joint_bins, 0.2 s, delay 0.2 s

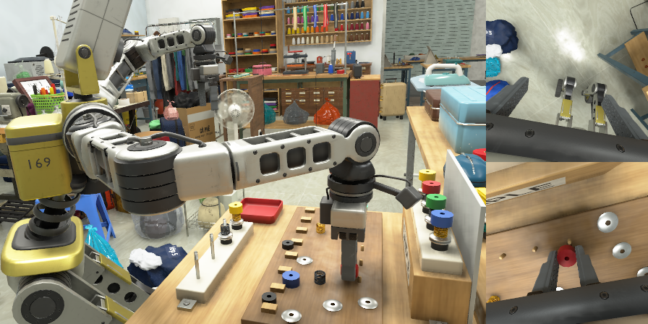R joints 101 84 -98 82 -89 93 -141, 389 -545 30, 0 0 -100, -66 -76 0, 26. L joints 135 44 -110 100 123 -97 52, 404 199 212, 0 0 -100, 0 -100 0, 110. Torso joints 284. Base. Camera 32 -1014 377, 35 89 -27, 92 -38 -6

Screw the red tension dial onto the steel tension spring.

137 136 140 153 131 148 122 1 128 128 128 128 128 128 128 255 128 128 128 128
